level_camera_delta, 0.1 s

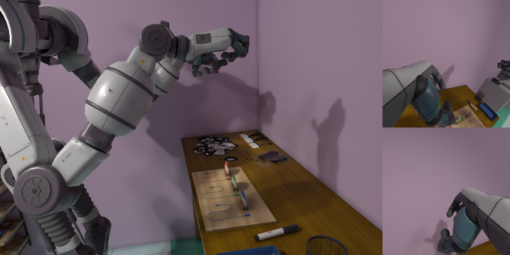R 128 45 822, 58 55 59, 81 -39 -43, 22, tips 24 26 134, 26 83 135, 8 54 93. L 62 118 1209, -3 60 -80, -98 12 13, 21, tips 24 -27 134, 26 -82 135, 8 -54 93. Base. Camera 535, -2 28 96, 100 8 0

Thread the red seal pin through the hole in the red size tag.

R501545518491496507491t500508499i500497500m500500500 L498539480510513497491t500493499i500505500m500500500 B500500500
